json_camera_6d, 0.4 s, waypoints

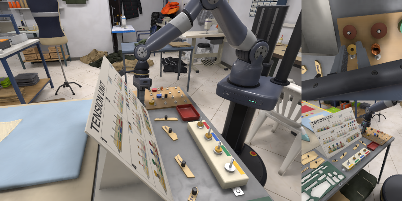R -47 11 766, -4 96 27, -35 -27 90, 20. Base. Camera 419, -2 -87 -50
{"arm": {"position": [-0.047, 0.011, 0.766], "rotation": [-0.935, 0.057, -0.351, -0.353, -0.270, 0.896], "gripper": 0.020}, "base": [0.000, 0.000, 0.000]}

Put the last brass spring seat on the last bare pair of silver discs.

{"arm": {"position": [-0.047, -0.001, 0.760], "rotation": [-0.936, 0.062, -0.347, -0.350, -0.277, 0.895], "gripper": 0.013}, "base": [0.000, 0.000, 0.000]}
